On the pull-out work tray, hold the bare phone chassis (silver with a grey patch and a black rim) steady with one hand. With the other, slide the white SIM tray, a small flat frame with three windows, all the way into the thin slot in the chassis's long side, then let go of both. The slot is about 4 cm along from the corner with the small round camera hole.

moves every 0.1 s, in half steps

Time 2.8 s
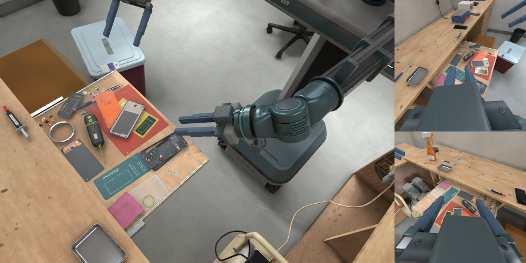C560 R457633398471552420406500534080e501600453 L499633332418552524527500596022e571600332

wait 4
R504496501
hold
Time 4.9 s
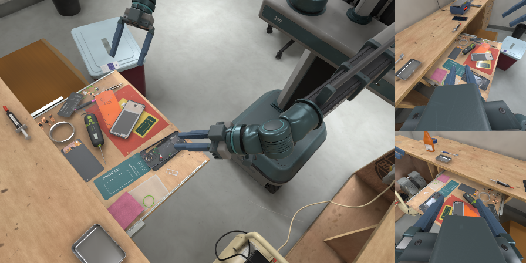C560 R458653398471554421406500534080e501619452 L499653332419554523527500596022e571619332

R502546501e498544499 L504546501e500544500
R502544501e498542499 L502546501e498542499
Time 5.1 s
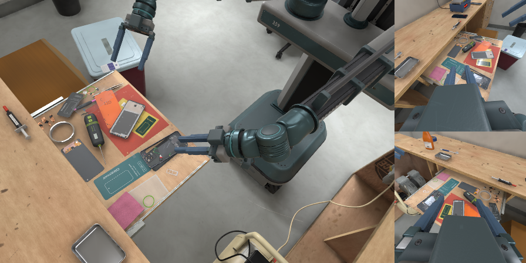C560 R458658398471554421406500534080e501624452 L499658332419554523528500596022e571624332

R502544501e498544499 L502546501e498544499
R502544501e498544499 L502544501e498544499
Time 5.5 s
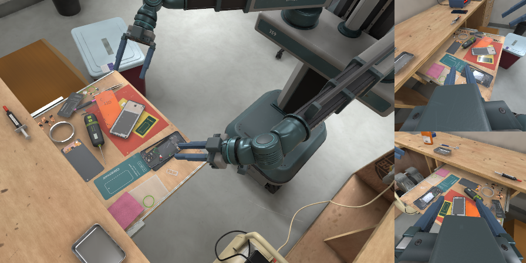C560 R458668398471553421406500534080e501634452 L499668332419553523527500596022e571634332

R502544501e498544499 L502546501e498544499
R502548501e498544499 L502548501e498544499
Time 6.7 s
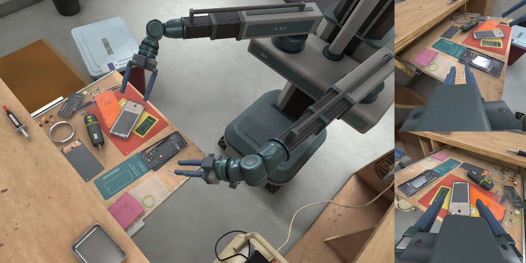C560 R458698398471553420406500534080e501664452 L499698332419553523527500596022e571664332

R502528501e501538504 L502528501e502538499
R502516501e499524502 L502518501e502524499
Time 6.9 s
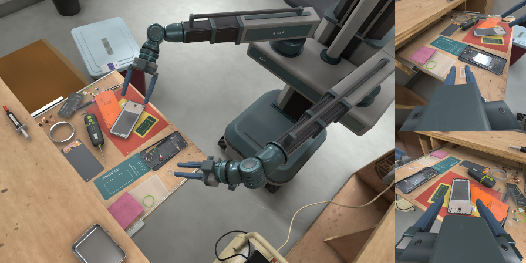C560 R458702398471552420406500534080e501669453 L499702332418552523527500596022e571669332

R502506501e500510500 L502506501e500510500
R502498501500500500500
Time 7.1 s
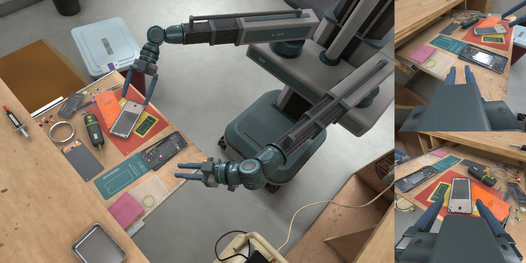C560 R458703398471552420406500534080e501670453 L499703332418552523527500596022e571670332

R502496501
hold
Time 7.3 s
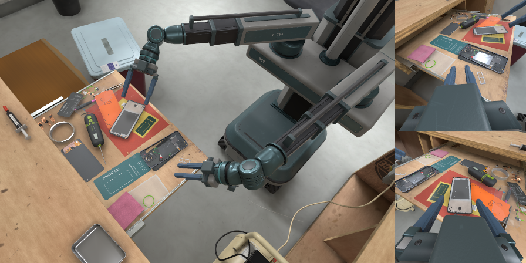C560 R458703398471552420406500534080e501670453 L499703332418552523527500596022e571670332

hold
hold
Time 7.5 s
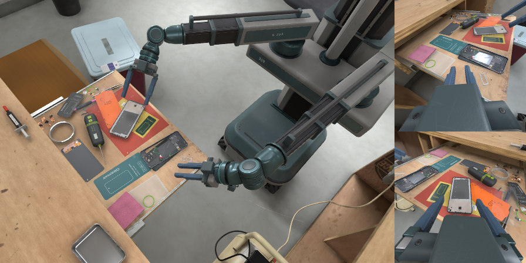C560 R458703398471552420406500534080e501670453 L499703332418552523527500596022e571670332

R501502498502500501500 L510498511500498500500
R499506496504500499500 L519500522501494498500
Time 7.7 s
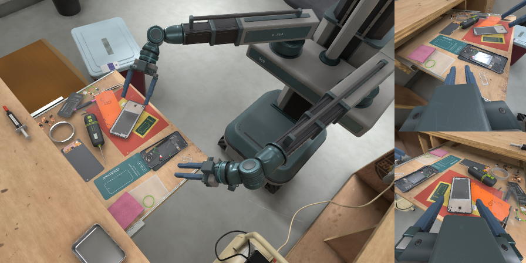C560 R458703398471553420406500534080e501670453 L500703333418552523527500596022e572670333

R497510495507500498500 L527502532499492498500
R498514493509500498500 L532504537499492498500
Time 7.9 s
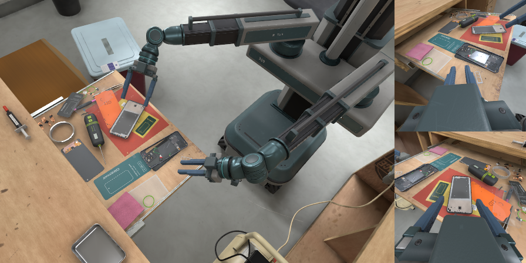C560 R457705398472555421406500534080e500670451 L503704336418553520524500597022e575670338

R498514493509500496500 L533510540498490493500
R498514493509500496500 L530516537498490491500
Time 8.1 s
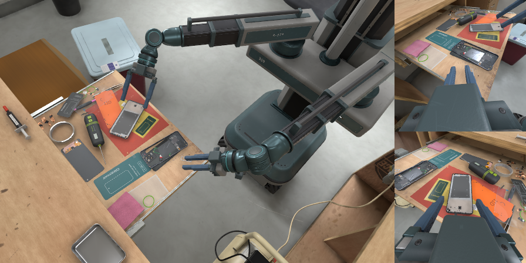C560 R457707397472558423406500534080e499670449 L506705340418555517520500598022e578670344

R497510495507500498500 L522518526499494489500
R499506496504500499500 L515518514499496489500
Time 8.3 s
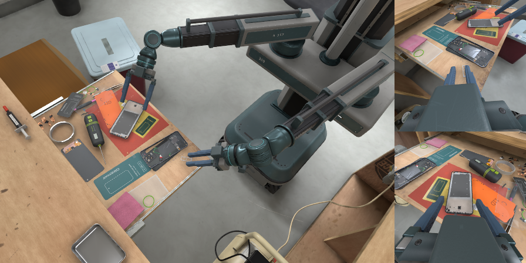C560 R456708396473560425406500534080e498670448 L509707343420559514518500598022e580670348

L507510506498498493500
hold
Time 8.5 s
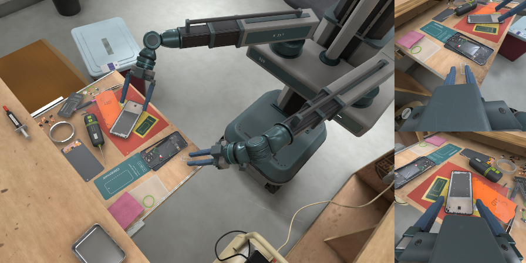C560 R456709396473561426406500534080e498670447 L509709344422561513517500599022e580670350

R502498501500500500500
hold
hold
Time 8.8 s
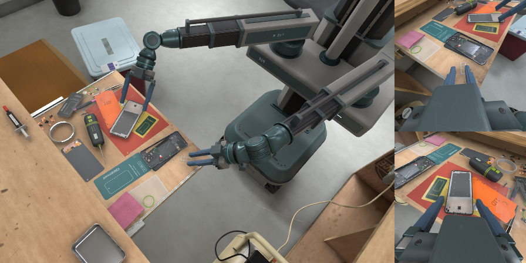C560 R456709396473562426406500534080e498670447 L509709344422561513517500599022e579670350

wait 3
L503496503
hold
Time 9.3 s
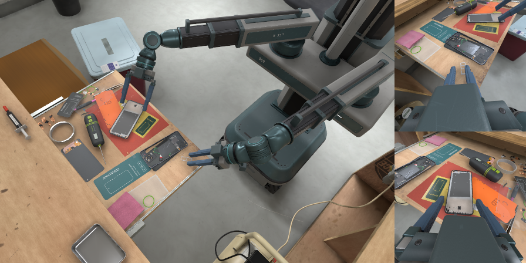C560 R456709396473562426406500534080e498670447 L509709344422561513517500599022e580670350

hold
hold
L501500502
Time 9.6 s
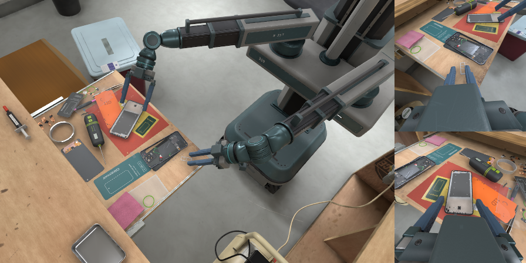C560 R456709396473562426406500534080e498670447 L510709344422561513517500599022e580670350

L501502504501502496500
L500506506499502496500
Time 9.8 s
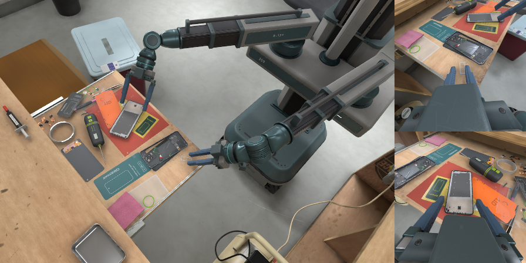C560 R456709396473561426406500534080e498670447 L509709345423562514518500598022e579670350

L500506508500502494500
L500506508500502494500
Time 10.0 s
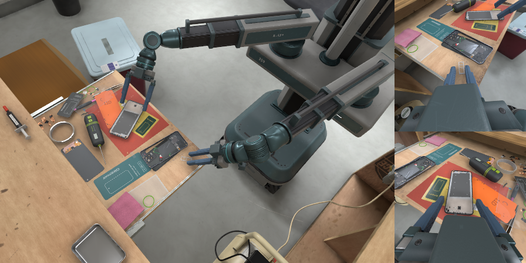C560 R456709396473561426406500534080e498670447 L509710346424564514518500598022e578670350

L500504506499500496500
L501504504499500496500
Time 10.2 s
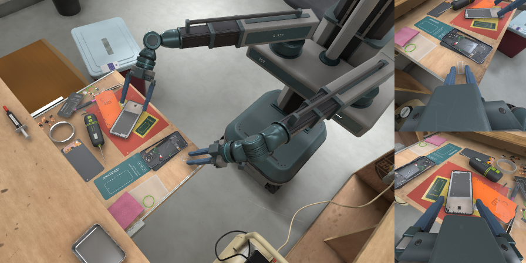C560 R456709396473561426406500534080e498670447 L509711346425565514518500598022e577670351

L501502502499500496500
L500500500
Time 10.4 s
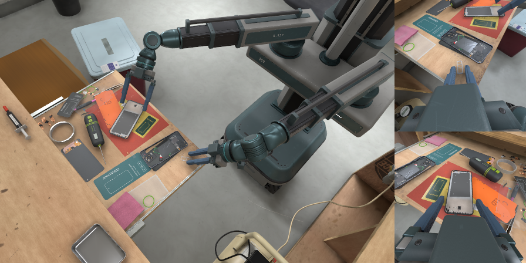C560 R456709396473561426406500534080e498670447 L509712346426566514518500598022e577670351

L502498501
L502498501499500498500
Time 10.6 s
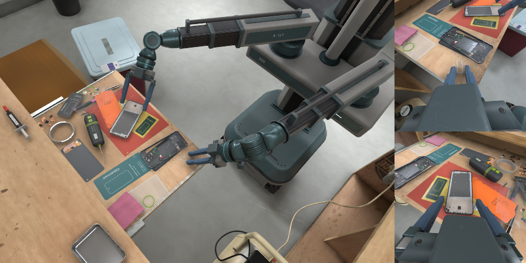C560 R456709396473561426406500534080e498670447 L509712346427566514518500598022e577670351

L502500501
L502496501500500500500
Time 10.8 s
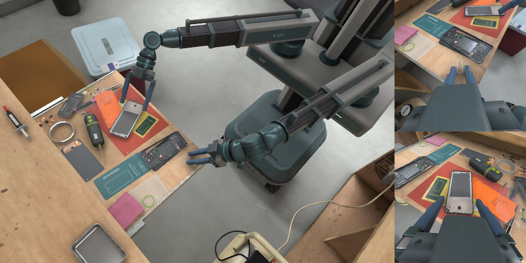C560 R456709396473561426406500534080e498670447 L509712346427567514518500598022e577670351

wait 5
L502498501500500500493
hold
hold
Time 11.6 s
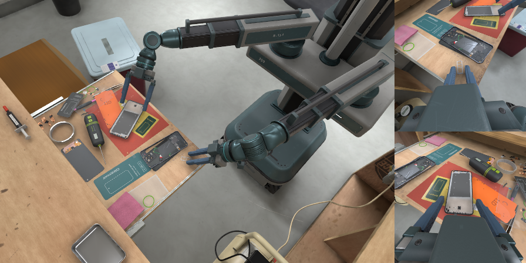C560 R456709396473561426406500534080e498670447 L509712346427566514518500598022e577670351

hold
hold
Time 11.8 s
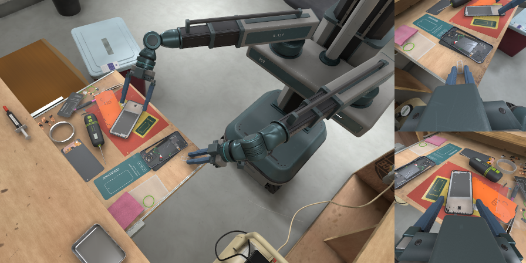C560 R456709396473561426406500534080e498670447 L509712346427566514518500598015e577670351

L502496501500500500494
hold
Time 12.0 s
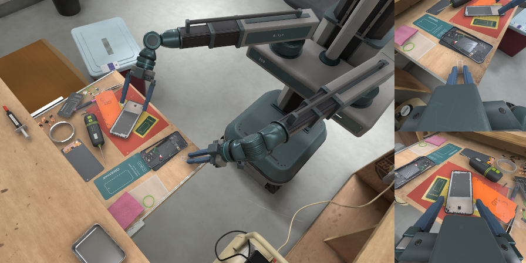C560 R456709396473561426406500534080e498670447 L509712346426566514518500598014e577670351

hold
hold
L502498501500500500495
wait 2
R502498501 L499494502501500502500
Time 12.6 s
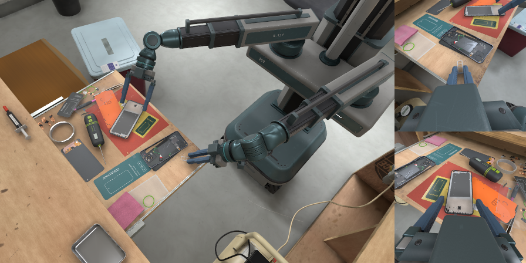C560 R456709396473561426406500534080e498670447 L509712346426566514518500598014e577670351

R502500501502500499500 L499490502501500504500
R502502501 L497486503500500506500
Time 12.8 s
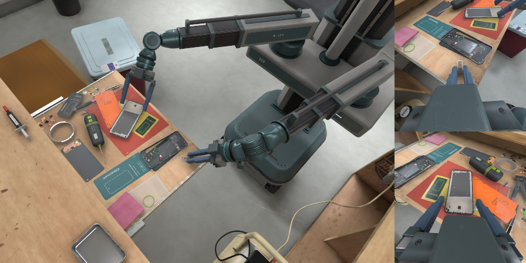C560 R456710396474562426406500534080e498670447 L509711347425565514518500598014e577670351

R502500501502500501500 L492484506500502508500
R502500501502500501500 L482484512502502509500
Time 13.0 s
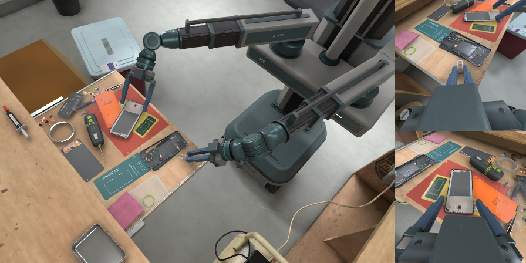C560 R456710396473563427406500534080e498670447 L507710347423563515519500598014e577670351

R502500501 L473484516502502507500
R502500501502500499500 L466486520500504506500
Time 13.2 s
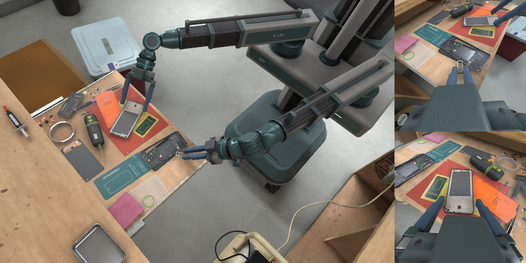C560 R456710396474563427406500534080e498670447 L504709349422561516520500598014e575670352

R502500501 L460488525500506506500
R502500501 L458490526
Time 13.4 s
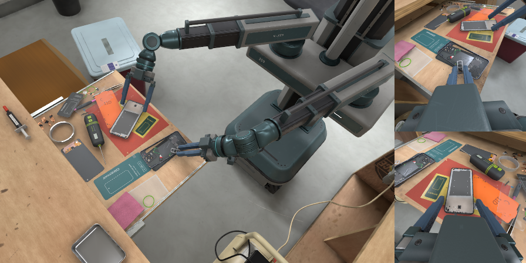C560 R456711396474564428406500534080e497670446 L499708352421559518522500598014e572670353

R502500501502500501500 L458492524501504502500
L458494524499506502500
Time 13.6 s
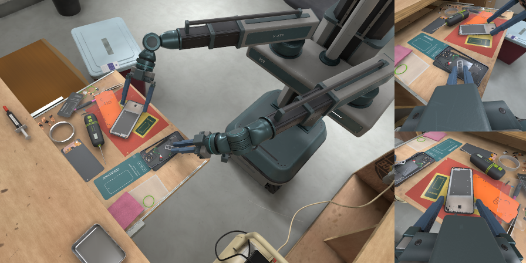C560 R456711396474564428406500534080e497670446 L494707355421559519524500597014e567670354

R502498501 L458496524
L460496525500504500500
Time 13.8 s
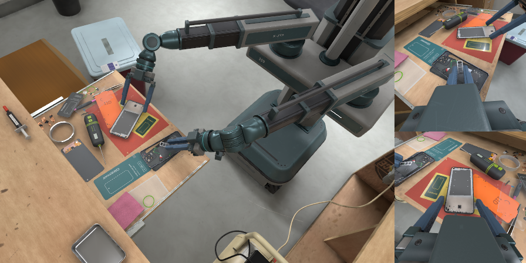C560 R456711396474565428406500534080e497670446 L489707358422559520525500597014e563670356

R502498501502500499460 L460496525500506500500
R502498501502500499460 L459496522500506500500
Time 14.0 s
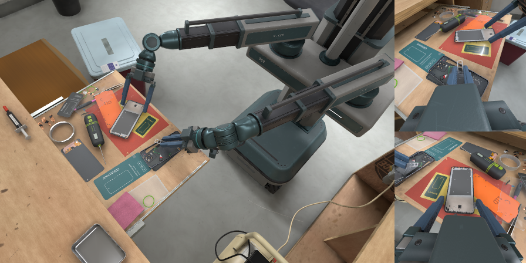C560 R456711396474565429406500534080e497670446 L485707360422559522527500596014e558670357

R502498501500500500460 L458498524
L458498524500504500500
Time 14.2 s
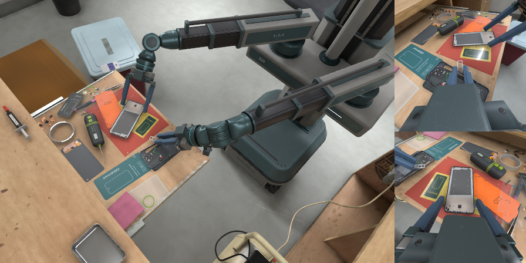C560 R456711396474565429406500534080e497670446 L480708363423559523528500596014e553670358

L460498525499504502500
L460500525500504500500
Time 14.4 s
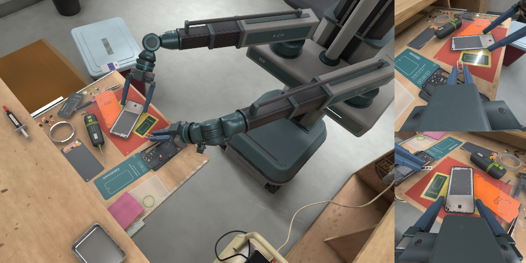C560 R456712396474565429406500534080e497670446 L475708366423559524530501595014e548670359

L461500523499504498500
L463502521499506496500
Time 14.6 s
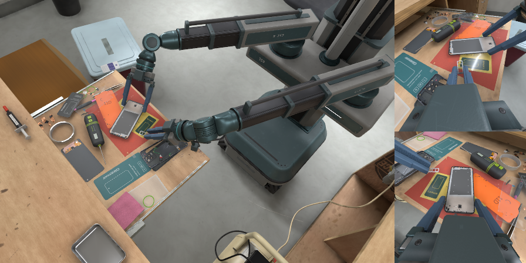C560 R456712396474565429406500534073e497671446 L471708368424560525532501595014e544671361

R502494501500500500460 L471506517497504495500
R502494501500500500490 L483506510497502495500
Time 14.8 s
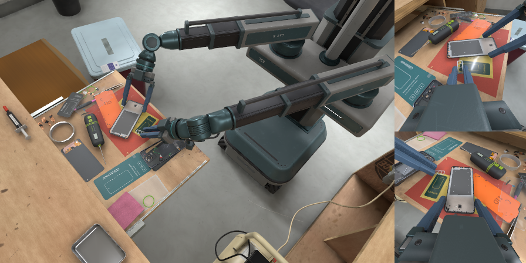C560 R456712396474565428406500534073e497670446 L468710370426562525533501594014e539670362

R502496501500500500490 L492502506
R502496501500500500490 L497500503499500498500
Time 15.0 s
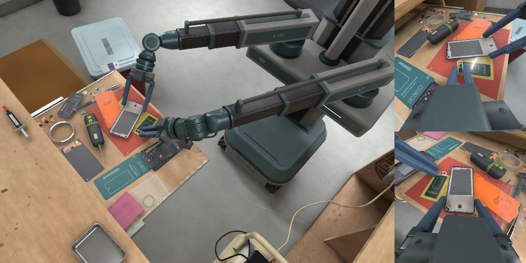C560 R456712396475565428406500534073e497670446 L467710370426563525533501594014e537670362

hold
hold
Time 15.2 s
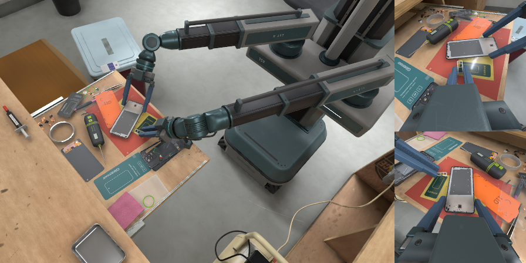C560 R456712396475565428406500534073e497670446 L467710370427563525533501594014e537670363

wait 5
L502494499
hold
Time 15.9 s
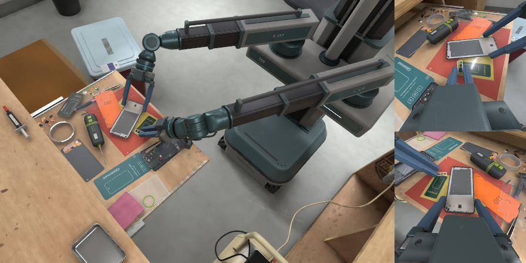C560 R456712396475565428406500534073e497670446 L467710370427563525533501594014e537670363

hold
hold
L498496499
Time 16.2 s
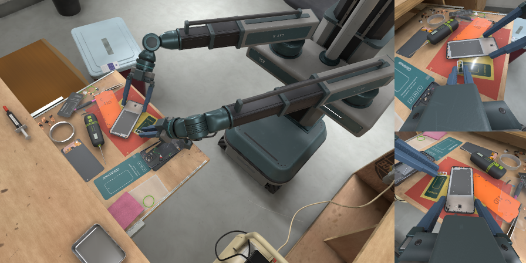C560 R456712396475565428406500534073e497670446 L467710370426563525533501594014e537670362

L496496501
L493498502499502498500
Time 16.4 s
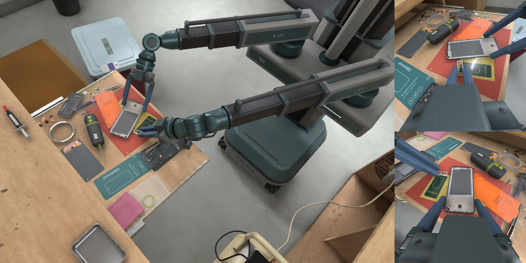C560 R456712396475565428406500534073e497670446 L466710370427563525533501594014e536670362

L495500503
L498500501499500498500
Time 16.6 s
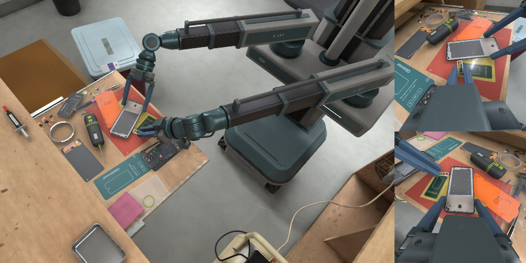C560 R456712396475565428406500534073e497670446 L465711370427564525534501594014e535670362

hold
L500498500
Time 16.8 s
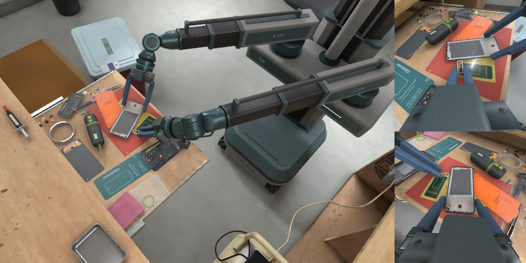C560 R456712396475565428406500534073e497670446 L465711371428564525534501594014e535670363

hold
hold
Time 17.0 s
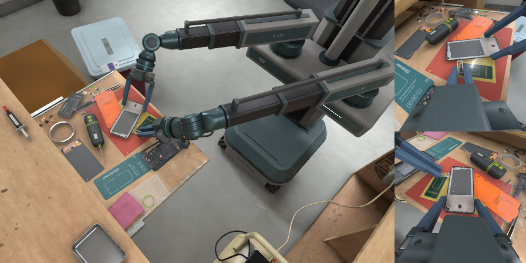C560 R456712396475565428406500534073e497670446 L465711371428565525534501594014e534670363

hold
L502496501500500500500
L502498501498500499500
hold
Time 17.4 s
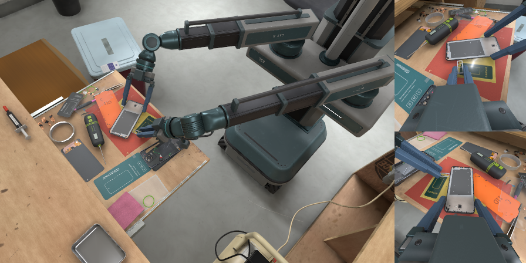C560 R456712396475565428406500534073e497670446 L465711371428565525534502594014e534670363

L499498502498500499500
L498498501
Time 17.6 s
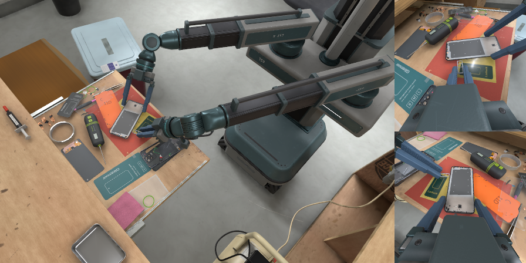C560 R456712396475565428406500534073e497670446 L465712371428565524534502594014e534670363

L498496501
hold
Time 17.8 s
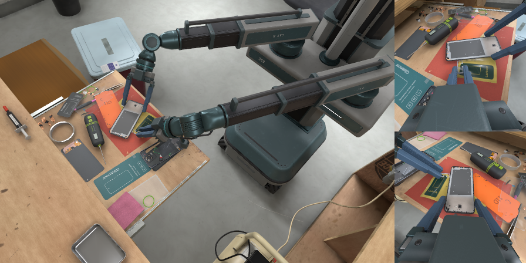C560 R456712396475565428406500534073e497670446 L464712371428565524534502594014e534670363

L499494502502500501500
hold
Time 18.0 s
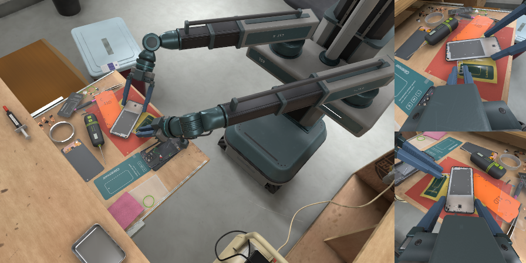C560 R456712396475565428406500534073e497670446 L464712371428565525534502594014e534670363

hold
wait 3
L502494499502500501500
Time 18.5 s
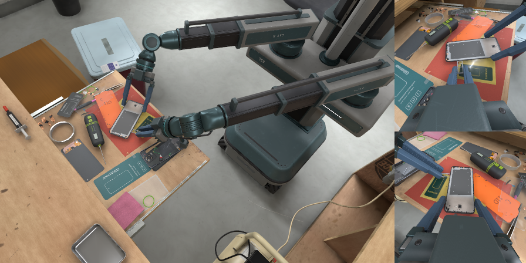C560 R456712396475565428406500534073e497670446 L464711371428565525534502594014e533670363

hold
hold
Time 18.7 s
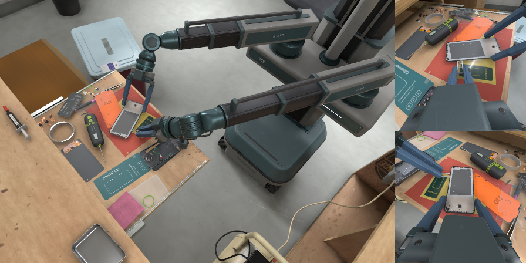C560 R456712396475565428406500534073e497670446 L464711371428565525534501594014e534670363

L500494500
hold
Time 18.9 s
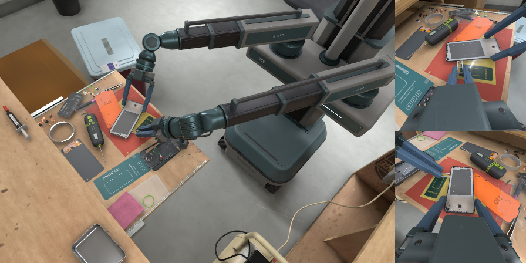C560 R456712396475565428406500534073e497670446 L464711371428564525534501594014e533670363

L498496501
hold
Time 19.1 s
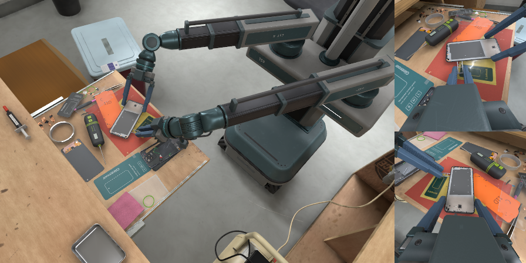C560 R456712396475565428406500534073e497670446 L464711371428564525534501594014e533670363

L498496501
hold
